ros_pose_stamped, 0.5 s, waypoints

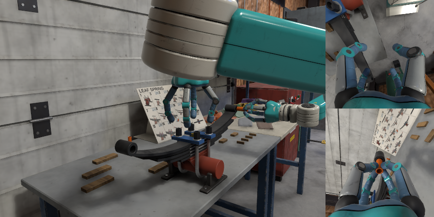R 541 -90 194, 97 26 0, -12 44 -89, 12, tips 0 -13 122, 12 0 123, 0 12 123, -13 0 123. L 375 368 255, -1 -1 -100, -78 -63 1, 77, tips 0 45 123, 45 0 123, 0 -45 123, -45 0 123. Base. Camera -55 760 381, 80 -58 -17, -59 -81 -3
right_pose: {position: {x: 0.5409, y: -0.0896, z: 0.1941}, orientation: {x: -0.445, y: 0.551, z: -0.288, w: 0.645}}
right_gripper: {position: 0.0120}
right_thumb: {thumb_x: 0.0000, thumb_y: -0.0129, thumb_z: 0.1223}
right_index: {index_x: 0.0124, index_y: 0.0000, index_z: 0.1228}
right_middle: {middle_x: 0.0000, middle_y: 0.0124, middle_z: 0.1232}
right_ring: {ring_x: -0.0132, ring_y: 0.0000, ring_z: 0.1226}
left_pose: {position: {x: 0.3752, y: 0.3677, z: 0.2553}, orientation: {x: 0.901, y: -0.433, z: -0.001, w: 0.004}}
left_gripper: {position: 0.0767}
left_thumb: {thumb_x: 0.0000, thumb_y: 0.0450, thumb_z: 0.1228}
left_index: {index_x: 0.0447, index_y: 0.0000, index_z: 0.1232}
left_middle: {middle_x: 0.0000, middle_y: -0.0452, middle_z: 0.1232}
left_ring: {ring_x: -0.0453, ring_y: 0.0000, ring_z: 0.1232}
base: {forward: 0.0000, left: 0.0000, turn_left: 0.000}

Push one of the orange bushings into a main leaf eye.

right_pose: {position: {x: 0.5440, y: -0.0893, z: 0.1943}, orientation: {x: -0.445, y: 0.551, z: -0.287, w: 0.645}}
right_gripper: {position: 0.0000}
right_thumb: {thumb_x: 0.0000, thumb_y: -0.0048, thumb_z: 0.1183}
right_index: {index_x: 0.0012, index_y: -0.0010, index_z: 0.1173}
right_middle: {middle_x: 0.0000, middle_y: -0.0003, middle_z: 0.1163}
right_ring: {ring_x: -0.0011, ring_y: -0.0010, ring_z: 0.1165}
left_pose: {position: {x: 0.3750, y: 0.3674, z: 0.2555}, orientation: {x: 0.901, y: -0.433, z: -0.001, w: 0.004}}
left_gripper: {position: 0.0765}
left_thumb: {thumb_x: 0.0000, thumb_y: 0.0454, thumb_z: 0.1228}
left_index: {index_x: 0.0445, index_y: 0.0000, index_z: 0.1232}
left_middle: {middle_x: 0.0000, middle_y: -0.0450, middle_z: 0.1232}
left_ring: {ring_x: -0.0450, ring_y: 0.0000, ring_z: 0.1232}
